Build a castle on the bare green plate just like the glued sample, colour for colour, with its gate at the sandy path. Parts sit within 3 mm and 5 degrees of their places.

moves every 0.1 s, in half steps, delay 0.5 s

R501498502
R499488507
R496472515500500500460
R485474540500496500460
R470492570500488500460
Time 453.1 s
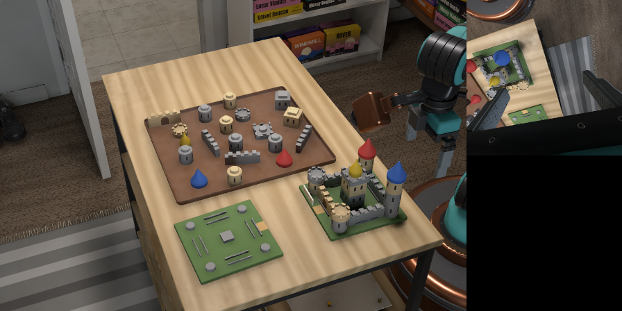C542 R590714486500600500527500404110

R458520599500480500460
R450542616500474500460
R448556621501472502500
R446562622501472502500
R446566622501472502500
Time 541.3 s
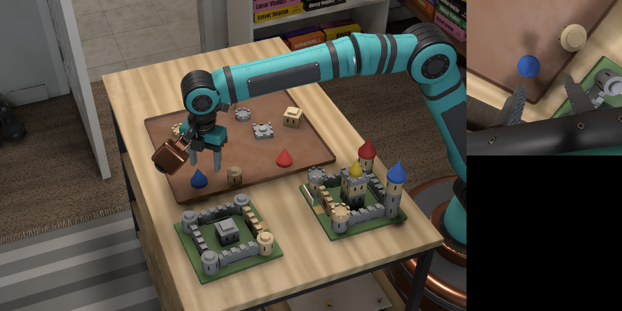C542 R472771551500600500592500460056

R496498655
R498496654503502501500
R497498652
R498502645
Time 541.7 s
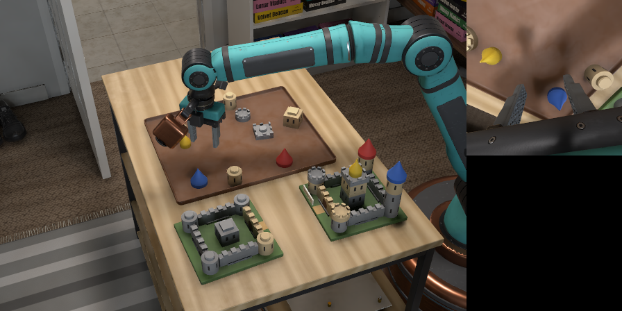C542 R471771575500600500591500459056

R498512621
R499520592
R500518555
hold
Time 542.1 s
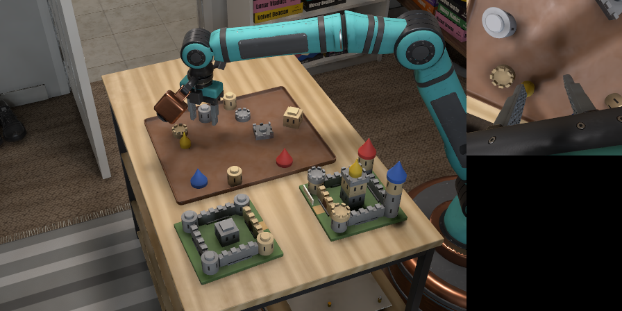C542 R469771600500600499591500458056

hold
hold
hold
hold
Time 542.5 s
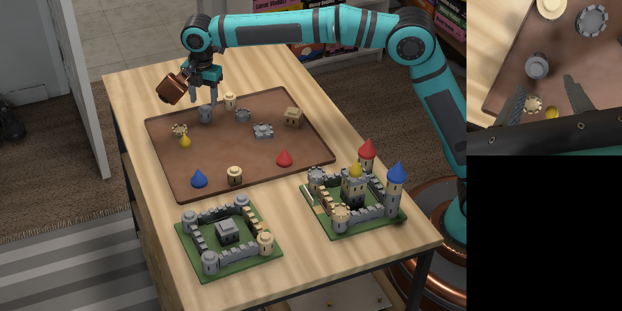C542 R468773618500600500591500458056

hold
R503496497
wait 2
R503508497
R503524497
R503542497
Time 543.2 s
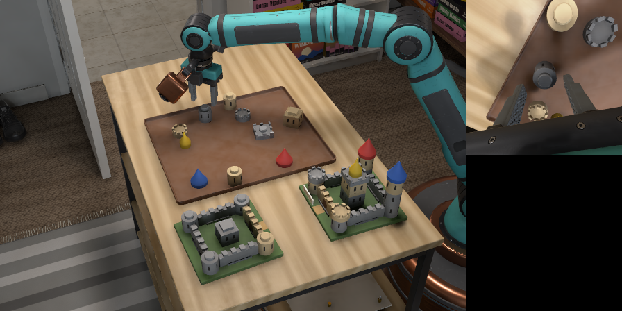C542 R468774620500600500591500458056

R503554497
R502552499
R502542499500502500500
R502526499
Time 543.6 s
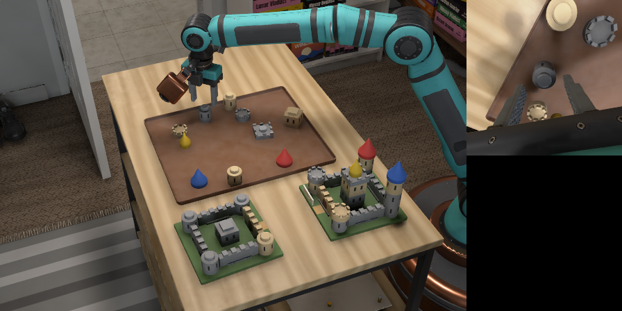C542 R468776620500600500591500458056

hold
hold
R504498498500500500490
hold
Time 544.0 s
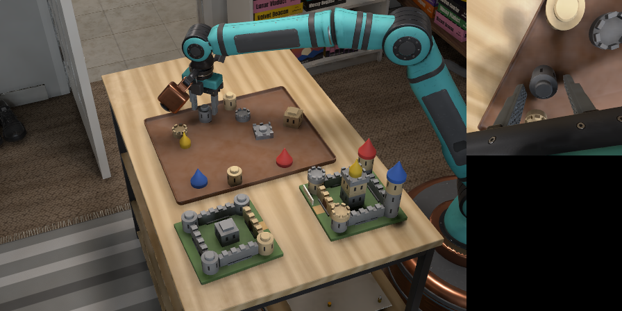C542 R468784620500600500591500458056

R502498499
R502498499
R502498499500500500482
hold
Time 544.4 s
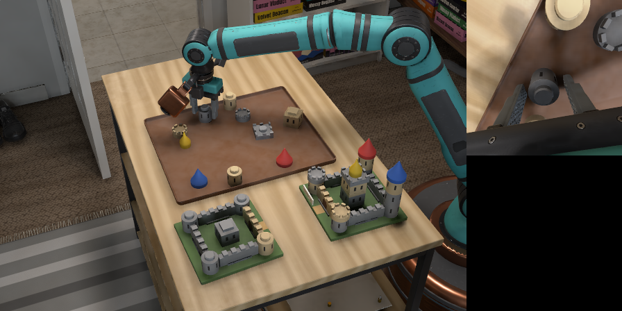C542 R468786620500600500590500457047

hold
hold
hold
hold
R501478497
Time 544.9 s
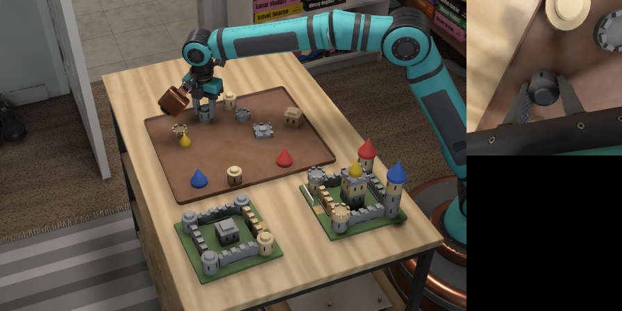C542 R468786620500600500590500457038

R502456495
R501426478500498500500
R500410456501496502500
R498418420500492500500
R496438391500490500500
R494462367500488500500
R492478357500486500500
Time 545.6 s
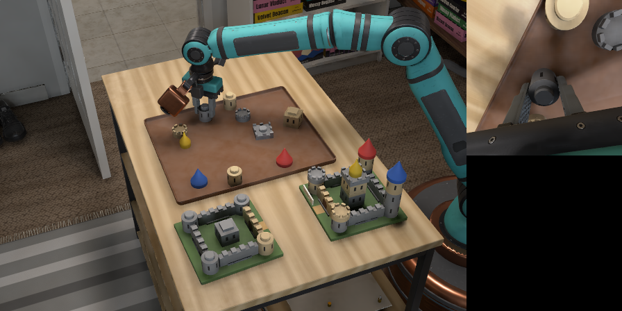C542 R468783620500600500590500457038

R492484353498486501500
R492486353498486501500
R494488352498486501500
R494488352498486501500
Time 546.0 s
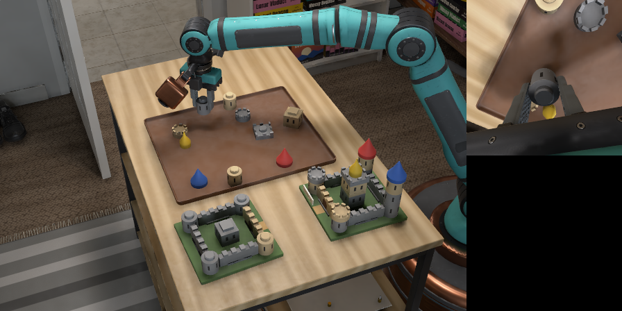C542 R468771608500600500592500461038

R494488352500486500500
R492488353500486500500
R492488353500486500500
R494488352498486501500
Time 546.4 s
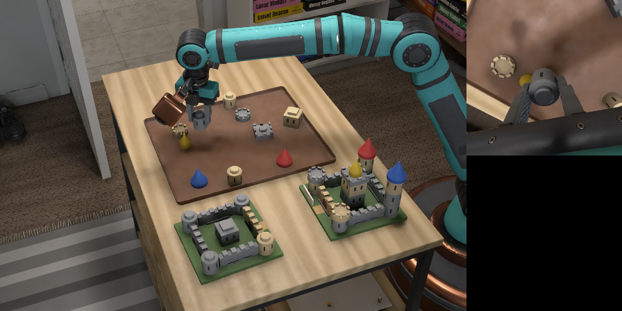C542 R466769585500600500595500468038

R494488352498486501500
R493488350498486501500
R493490350500486500500
R492490353500486500500
